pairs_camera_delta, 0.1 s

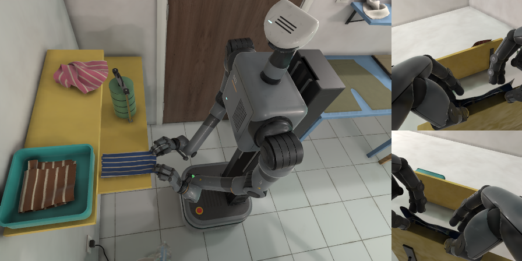R -200 110 1145, -78 44 -44, 14 -55 -82, 21, tips 17 27 123, 25 65 125, 6 65 125, -13 40 67. L -182 181 1098, -95 -29 4, -14 56 82, 20, tips 17 -29 124, 25 -65 125, 6 -65 125, -13 -40 67. Base. Camera 1026, 14 -56 -82

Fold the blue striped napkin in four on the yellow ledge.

R: position x=+2 y=-1 z=-1 grip=-7 thumb thumb_x=+0 thumb_y=+2 thumb_z=+0 index index_x=-1 index_y=-5 index_z=+0 middle middle_x=+0 middle_y=-5 middle_z=+0 ring ring_x=+0 ring_y=+0 ring_z=+1 | L: position x=+2 y=-1 z=+0 rotation rx=+0.0 ry=+0.0 rz=+0.0 grip=-8 thumb thumb_x=+0 thumb_y=-4 thumb_z=+0 index index_x=-1 index_y=+5 index_z=+0 middle middle_x=+0 middle_y=+5 middle_z=+0 ring ring_x=+0 ring_y=+0 ring_z=+0 | base forward=+0 left=+0 turn_left=+0.0
